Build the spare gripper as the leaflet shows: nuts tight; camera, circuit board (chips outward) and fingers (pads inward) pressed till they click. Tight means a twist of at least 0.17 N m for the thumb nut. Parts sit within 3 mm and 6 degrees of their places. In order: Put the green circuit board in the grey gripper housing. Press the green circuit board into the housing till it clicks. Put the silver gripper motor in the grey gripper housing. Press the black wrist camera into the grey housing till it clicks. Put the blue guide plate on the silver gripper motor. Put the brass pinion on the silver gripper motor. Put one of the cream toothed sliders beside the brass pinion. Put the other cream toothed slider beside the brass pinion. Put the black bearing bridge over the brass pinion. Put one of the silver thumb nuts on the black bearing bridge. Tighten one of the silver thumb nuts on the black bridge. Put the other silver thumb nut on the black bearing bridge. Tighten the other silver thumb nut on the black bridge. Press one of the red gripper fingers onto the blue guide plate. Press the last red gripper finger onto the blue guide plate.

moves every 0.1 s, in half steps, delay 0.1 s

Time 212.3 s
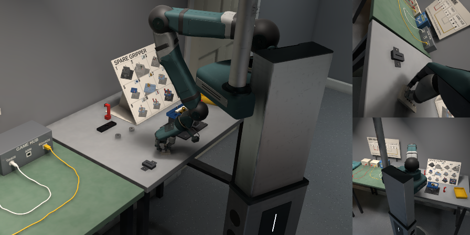C529 R503746630498596528400499497000t512538624i516561625m506544566e496615632

R491502507478532501500m500501498
R493502507478532501500t505508498m500500498
R493504507479530503500t504506498i501494498m500500499
R495502505488520502500t501502500i500498500m500500501
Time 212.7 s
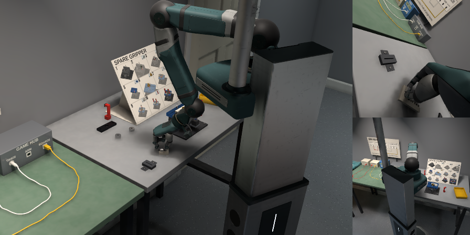C529 R501745631502599512402500519000t512539624i516561625m506545563e497611634

Rt500499500i500501500
Rt500497500i500503500
Rt500495500i500505500
Rt501486500i499510500m500500502
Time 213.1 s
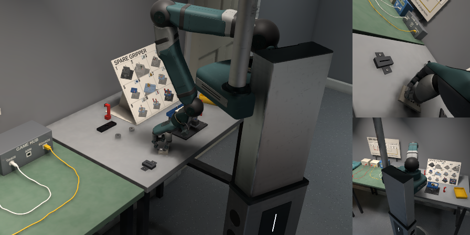C529 R501745631502600508403500525002t512537624i516563625m506545565e497611635

R500502500t502485500i499505500m500499506
Rt503485500i499501500m500499505
Rt504489500m500501504
Rm500500502
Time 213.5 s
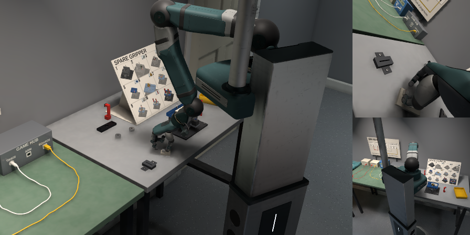C529 R501745631502600508403500525018t514523624i515569626m506544570e497611635

Rt502497500m500500502
Rm500500502
Rt501501501m500500502
Rt501502501
Rt501504501m500500502
